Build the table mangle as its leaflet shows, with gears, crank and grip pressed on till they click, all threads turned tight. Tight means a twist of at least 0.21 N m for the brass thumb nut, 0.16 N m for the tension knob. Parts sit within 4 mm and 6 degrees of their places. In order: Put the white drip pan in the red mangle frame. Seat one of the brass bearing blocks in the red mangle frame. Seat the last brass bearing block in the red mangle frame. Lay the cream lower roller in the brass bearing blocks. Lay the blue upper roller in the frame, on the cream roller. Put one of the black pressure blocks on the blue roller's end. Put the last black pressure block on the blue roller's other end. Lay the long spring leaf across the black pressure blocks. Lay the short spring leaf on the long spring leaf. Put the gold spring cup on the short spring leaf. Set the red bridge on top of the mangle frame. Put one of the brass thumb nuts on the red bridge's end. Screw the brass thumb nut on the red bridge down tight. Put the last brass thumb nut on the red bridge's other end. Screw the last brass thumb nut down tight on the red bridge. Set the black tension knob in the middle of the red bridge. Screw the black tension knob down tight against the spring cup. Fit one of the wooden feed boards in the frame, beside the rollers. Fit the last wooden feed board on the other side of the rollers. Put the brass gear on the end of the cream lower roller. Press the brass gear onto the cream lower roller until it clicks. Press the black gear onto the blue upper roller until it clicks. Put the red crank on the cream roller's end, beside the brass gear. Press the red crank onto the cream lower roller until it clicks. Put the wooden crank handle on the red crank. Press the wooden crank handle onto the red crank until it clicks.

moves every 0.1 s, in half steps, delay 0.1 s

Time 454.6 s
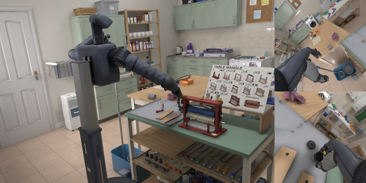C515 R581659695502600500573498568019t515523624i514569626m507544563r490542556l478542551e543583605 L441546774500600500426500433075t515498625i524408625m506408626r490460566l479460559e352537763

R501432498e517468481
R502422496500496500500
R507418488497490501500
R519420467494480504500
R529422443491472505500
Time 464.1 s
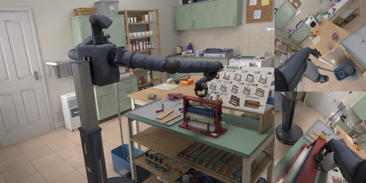C515 R600611615500600500432500574028t515517624i515577626m506544574r490540566l478539560e547552576 L440546774500600500426500433075t515498625i524408625m506408626r490460566l479460559e352537763

R504502502
hold
hold
hold
R500500500500510500500t500505500i500494500
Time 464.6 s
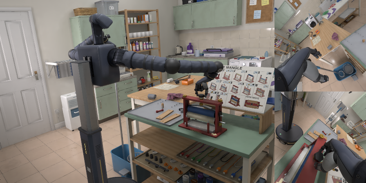C515 R600612615500600500432500574028t515517624i515577626m506544574r490540566l478539560e547552577 L441546774500600500426500433075t515498625i524408625m506408626r490460566l479460559e352537763

R500500500500518500500
R500500500500516500500t500505500i500493500
R498500499500518500500t500504500i500493500
R500500500501552498500t500504500i500498499
R501500498501588498500t501504499i501494498r500500499l501500499
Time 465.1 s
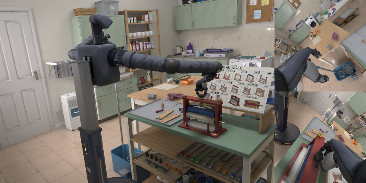C515 R600612615500600499442500582020t515522625i515571626m506544574r490540566l478539560e545552573 L441546774500600500426500433075t515498625i524408625m506408626r490460566l479460559e352537764

R499498497501606498500t502511498i502487497m500500497r500500497l501501498
R499498497501608498500t502517496i502480495l501500497
R498498499503594499500t503517496i502480495m500500497r500500497l501500497
R498500499503580499500t503518495i502479494m500500497r500500497l501500497
R499500497500572500500m500500497r500500497
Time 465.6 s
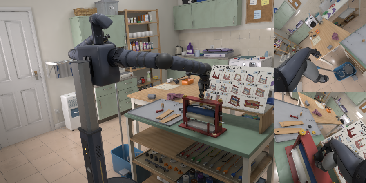C515 R601612615500600499526501597018t514524624i515570626m506544571r490540563l479539557e533540554 L441546774500600500426500433075t515498625i524408625m506408626r490460566l479460559e352537764

R498498499500566500500m500500497r500500497l500500498
R498498499501560498500m500500497r500500497l500500498
R498498499501556498500
R498498499500554500500m500500497r500501497l500501498
R498498499500558500500
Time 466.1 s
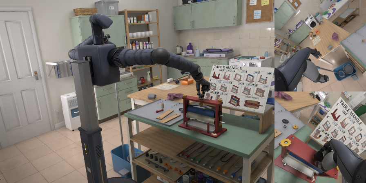C515 R601612615500600500575500566018t514524624i515569625m506544567r490540559l479539554e528533550 L441546774500600500426500433075t515498625i524408625m506408626r490460566l479460559e352537764

R497498501498562499500m500500497
R497498501498564499500m500501498r500501499l500501499
R500498500501572498500
R500498500499590497500
R499498502498606499500r499501499l500501499
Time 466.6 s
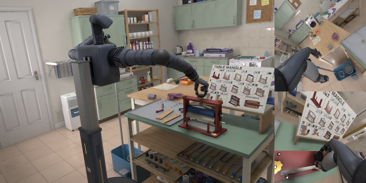C515 R600612615499600500599501513018t515524624i515569625m506545563r490541557l478541552e530536551 L441546774500600500426500433075t515498625i524408625m506408626r490460566l479460559e352537764

R501498503498610499500
R501498503498610499500t501510498i501489498r500501500e549570569
R499498502498612499500t501501500i500499500r501499501l500499501
R499498502498592499500t501499500i500502500
R499498502497550501500t501498500i500503500
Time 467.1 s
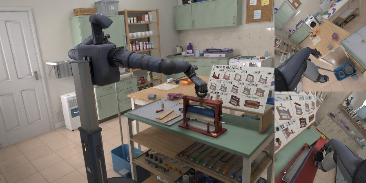C515 R600612615500600501565500424020t514522624i514570626m506545563r490542556l478542551e541553566 L441546774500600500426500433075t515498625i524408625m506408626r490460566l479460559e352537763

R500498500497500501500t501497500i500503500
R501498498500448500500t501495500i501505500m500499502r500500502l501500501
R499500497500412500500t500497500m500499506l501499504
R497500497500400500500t500498500m500498507r499500504l500499503
R496500498500398500500m500500506r499499504l501498503
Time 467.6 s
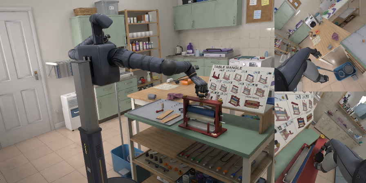C515 R601612615500600500575500434027t515518624i515576626m506544565r491541559l478540553e540551564 L441546774500600500426500433075t515498625i524408625m506408626r490460566l479460559e352537763

R497500501500398500500m500500505l501498503
R499498502500402500500m500501504r500500502
R500498500501410503500r500500502l500500502
R501500498501416503500r500500502
R501500498503428499500r500500502
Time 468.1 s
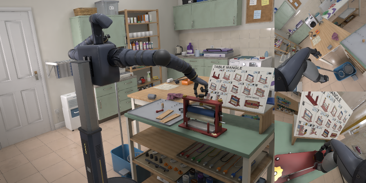C515 R600612615499600499598501518028t515517624i516577626m506544574r490540563l479538558e530535551 L441546774500600500426500433075t515498625i524408625m506408626r490460566l479460559e352537763

R501498498503440499500r500500502l500501501
R501500498502444501500e497504497
R502498501502444501500
R502498501501444498500
R500500500500444500500
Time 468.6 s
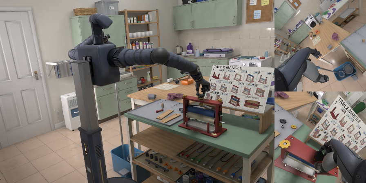C515 R600612615499600500572501569028t515517624i516577626m506544574r490540566l478539559e528534550 L441546774500600500426500433075t515498625i524408625m506408626r490460566l479460559e352537763

R499500502500442500500
R499500502502430501500
R500500500502418501500
R502500501500408500500
R501500503500402500500
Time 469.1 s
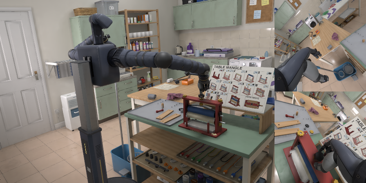C515 R600612615500600500519500598028t515517624i516577626m506544574r490540566l478539559e533541554 L441546774500600500426500433075t515498625i524408625m506408626r490460566l479460559e352537763

R499502502500400500500
R500502500498400499500e555542591
R498500499497422501500
R499496502497460501500
R498500499
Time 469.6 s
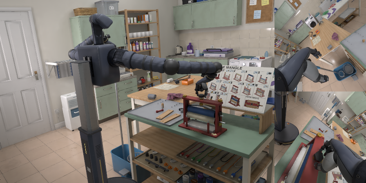C515 R601612615500600501438499579028t515517624i516577626m506544574r490540566l478539559e546553574 L441546774500600500426500433075t515498625i524408625m506408626r490460566l479460559e352537764

hold
hold
R501500498
Rt500504500i499495499
R500500500500496500500t500505500
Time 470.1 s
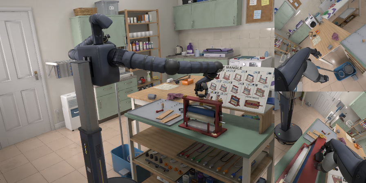C515 R600612615500600500434500575028t515517624i516577626m506544574r490540566l478539559e547554576 L441546774500600500426500433075t515498625i524408625m506408626r490460566l479460559e352537764

R500500500500494500500i500495500
R500500500500498500500t500504500i500496500
R500500500500510500500t500503500i500496500
R500500500500546500500t500500501i500495500
R501500498500580500500t501505499i501494499
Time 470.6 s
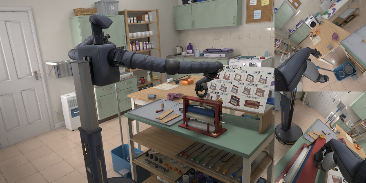C515 R600612615500600500435500576020t515522624i515571625m506544574r490540566l478539559e547554576 L441546774500600500426500433075t515498625i524408625m506408626r490460566l479460559e352537764

R499500497500596500500t501513497i501488497m500500497r500500497l501500498
R499498497501600498500t502519495i502482495
R499498497501600498500m500500497r500500497l501500497
R498498499501598498500t503519495i503481495m500500497r500500497
R498498499501584498500m500500497l501500498
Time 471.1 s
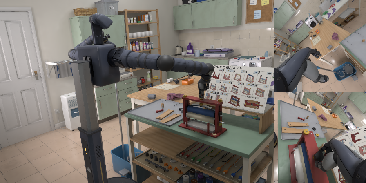C515 R601612615500600499512501599018t515524624i515570625m507544571r490540563l479539557e534543556 L441546774500600500426500433075t515498625i524408625m506408626r490460566l479460559e352537764

R498498499501568498500m500500497r500500497l500500498
R498498499500560500500
R498498499500558500500m500500497r500501497l500500498
R498498499501556498500
R497498501501554498500m500500497r500501498l500501498
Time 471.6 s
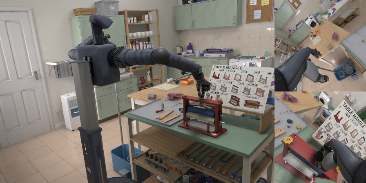C515 R601612615499600499570501572018t515524624i516570625m507544567r490540559l479539554e529533550 L441546774500600500426500433075t515498625i524408625m506408626r490460566l479460559e352537764

R497498501500554500500
R497498501500562500500m500501498r500501498
R499498502500572500500
R499498502498578499500t503518496m500501499r499501499l500501499
R499498502498588499500
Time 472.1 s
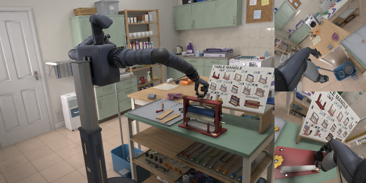C515 R600612615499600500597501524018t515524624i516570625m507545563r490542557l478540552e529534551 L441546774500600500426500433075t515498625i524408625m506408626r490460566l479460559e352537764

R501498503499598497500
R501498503499600497500e543564551
R501498503500602500500t502513497i501487497r500501500
R502498501499602502500t500504499i500496499r500501500
R499498502497592501500t501500500i500501500r500499500
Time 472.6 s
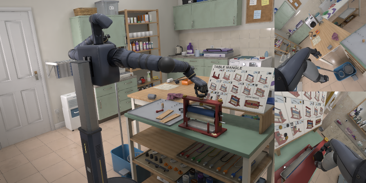C515 R600612615500600501580500440019t515523624i516570625m507545563r490542556l478541551e539549561 L441546774500600500426500433075t515498625i524408625m506408626r490460566l479460559e352537763

R499498502497558501500t501499500i501503500r500499500
R500498500498514499500t501497500i500504500
R500498500500460500500t501495500i500504500m500500501l500500501
R499500497500420500500t501495500m500499505r500498503l501498503
R497500497500402500500t500497500m500498507r500499506l501498505
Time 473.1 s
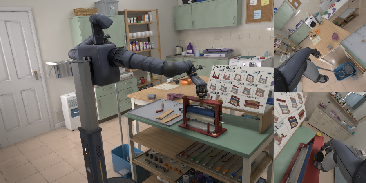C515 R601612616500600500558500419025t515519624i516574625m507545563r490542556l478541551e542555568 L441546774500600500426500433075t515498625i524408625m506408626r490460566l479460559e352537763

R498498499500398500500t500499500m500498508l500499503
R500500500500398500500m500500506r500500503l500500502
R499500502500400500500r500500502l500500502
R497498501502408501500m500501502r500500502
R498500499501414503500r500500502
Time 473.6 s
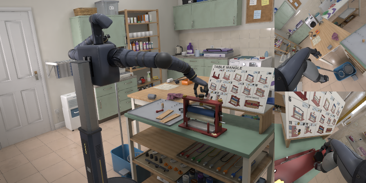C515 R600612615500600499600500497028t515516624i516576625m507544573r490540562l478539556e532539553 L441546774500600500426500433075t515498625i524408625m506408626r490460566l479460559e352537763

R499500497502424501500r500500502l501500502
R501498498503436499500r500500502
R503500499501444498500
R503500499500446500500r500500501l500500501
R500500500502446501500
